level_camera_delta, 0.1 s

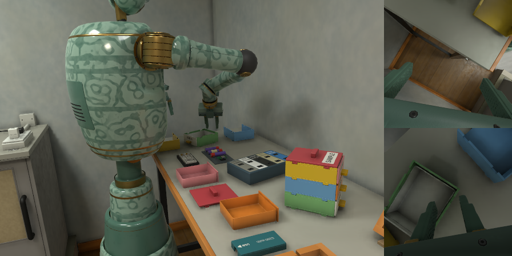R 78 362 1400, 6 92 39, 98 1 -18, 37. L -182 339 1608, 21 94 -27, -81 1 -59, 110. Base. Camera 454, -1 25 97, 100 6 0

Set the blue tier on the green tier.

R521499503501519499500 L500500500 B500500500
